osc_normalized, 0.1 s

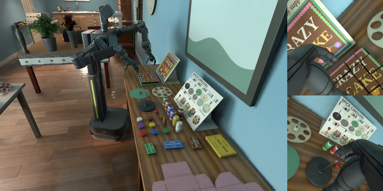R 393 -379 288, 0 0 -100, 100 0 0, 81, tips 13 -10 103, 18 89 104, 3 90 105, -11 90 102, -24 88 86. L 499 13 208, -24 -8 -97, -92 -30 25, 70, tips 12 2 104, 20 -81 106, 5 -81 106, -8 -34 55, -18 -33 50. Base. Camera 671 -1563 806, -12 84 -53, 99 16 2

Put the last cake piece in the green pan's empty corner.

done
